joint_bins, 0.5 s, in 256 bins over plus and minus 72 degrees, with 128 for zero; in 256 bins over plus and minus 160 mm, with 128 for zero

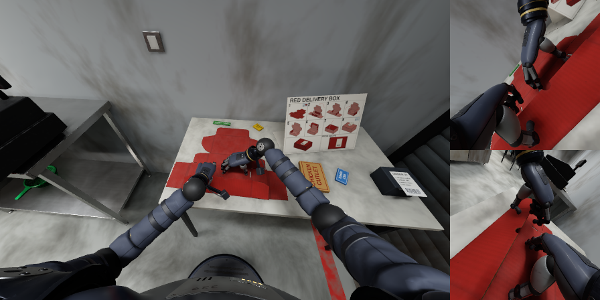R joints 37 13 -40 74 64 -73 -59, 533 -19 15, 4 4 -100, 3 100 4, 96, tips 15 -9 123, 21 104 125, 3 102 126, -13 105 122, -28 103 103. L joints 9 22 -41 115 -12 -67 34, 489 97 37, 27 10 -96, -94 24 -24, 27, tips 22 -17 106, 16 -74 107, 6 -44 74, -10 -40 66, -21 -39 60. Torso joints 738. Base. Camera 120 3 647, 66 4 -75, 6 -100 0

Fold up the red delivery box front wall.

128 128 128 128 128 128 128 247 128 128 128 128 128 128 129 130 128 128 128 128 128 128 128 128 128 128 128 128 128 128 56 127 127 127 128 128 128 128 128 128 128 128 128 128 128 128 128 128 128 128
